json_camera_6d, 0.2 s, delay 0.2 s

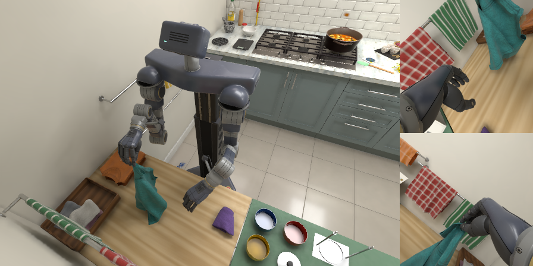R -280 125 844, -7 98 20, -19 18 -97, 0, tips 15 38 125, 23 50 126, 4 48 125, -13 47 122, -28 49 109. L -28 311 924, -10 72 69, 87 -27 41, 47, tips 15 -16 125, 21 -78 125, 4 -78 125, -13 -78 122, -28 -80 109. Base. Camera 1899, -6 -66 -75
{"right": {"position": [-0.280, 0.125, 0.844], "rotation": [0.979, 0.107, -0.171, -0.188, 0.179, -0.966], "gripper": 0.000, "thumb": [0.015, 0.038, 0.125], "index": [0.023, 0.050, 0.126], "middle": [0.004, 0.048, 0.125], "ring": [-0.013, 0.047, 0.122], "little": [-0.028, 0.049, 0.109]}, "left": {"position": [-0.028, 0.311, 0.924], "rotation": [-0.480, -0.640, 0.600, 0.872, -0.271, 0.409], "gripper": 0.047, "thumb": [0.015, -0.016, 0.125], "index": [0.021, -0.078, 0.125], "middle": [0.004, -0.078, 0.125], "ring": [-0.013, -0.078, 0.122], "little": [-0.028, -0.080, 0.109]}, "base": [0.000, 0.000, 0.000]}

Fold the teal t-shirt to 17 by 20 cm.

{"right": {"position": [-0.280, 0.123, 0.843], "rotation": [0.980, 0.107, -0.170, -0.187, 0.172, -0.967], "gripper": 0.000, "thumb": [0.019, 0.069, 0.111], "index": [0.019, 0.031, 0.117], "middle": [0.005, 0.040, 0.121], "ring": [-0.013, 0.048, 0.122], "little": [-0.028, 0.050, 0.109]}, "left": {"position": [-0.028, 0.311, 0.924], "rotation": [-0.480, -0.640, 0.600, 0.872, -0.271, 0.408], "gripper": 0.047, "thumb": [0.015, -0.015, 0.124], "index": [0.021, -0.078, 0.125], "middle": [0.004, -0.078, 0.125], "ring": [-0.012, -0.078, 0.121], "little": [-0.028, -0.080, 0.109]}, "base": [0.000, 0.000, 0.000]}
